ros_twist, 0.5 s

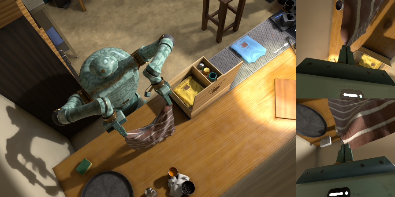R 557 -149 460, 53 2 -85, 10 99 8, 2. L 561 140 447, 53 1 -85, -85 0 -53, 2. Base. Camera 1050 -140 1650, -43 15 -89, 59 79 -15

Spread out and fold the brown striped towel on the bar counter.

right_twist: {linear: {x: 0.003, y: 0.000, z: 0.011}, angular: {x: 0.00, y: -0.02, z: 0.00}}
right_gripper: {position: 0.000}
left_twist: {linear: {x: 0.003, y: 0.000, z: 0.011}, angular: {x: 0.00, y: -0.02, z: 0.00}}
left_gripper: {position: 0.000}
cmd_vel: {linear: {x: 0.000, y: 0.000}, angular: {z: 0.000}}
